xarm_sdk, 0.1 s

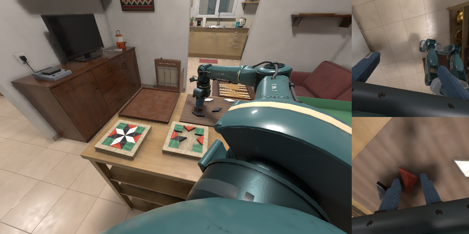R 377 -637 32, 2 0 -100, 1 -100 0, 38. L 262 402 379, 0 0 -100, 0 -100 0, 110. Base. Head -50 40. Camera 84 -65 468, 49 -59 -64, -77 -64 0
right.set_servo_cartesian([376.8, -636.5, 32.4, -179.8, -0.9, 0.5])
right.set_gripper_position(292)
left.set_servo_cartesian([261.7, 401.6, 379.0, 179.9, 0.0, 0.0])
left.set_gripper_position(850)
base.move(0.0, 0.0, 0.0)
head.move(-50.1, 40.1)

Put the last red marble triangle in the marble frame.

right.set_servo_cartesian([376.0, -637.2, 29.4, -179.8, -0.9, 0.5])
right.set_gripper_position(284)
left.set_servo_cartesian([261.6, 401.6, 379.1, 179.9, 0.0, 0.0])
base.move(-0.2, 0.0, 0.0)
